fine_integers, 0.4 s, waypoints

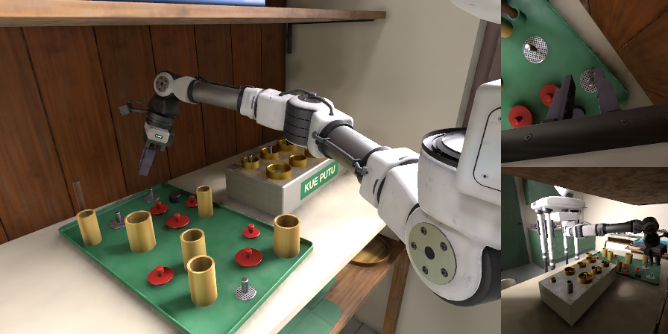R 940 128 97, 11 42 -90, 97 -26 0, 27. Base. Camera 154 345 420, 75 -53 -40, -59 -81 -3
93955,12812,9717,-22424,-17230,-5073,2664,0,0,0

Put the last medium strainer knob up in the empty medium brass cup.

94010,12073,3397,-22426,-17226,-5078,2664,3,1,0
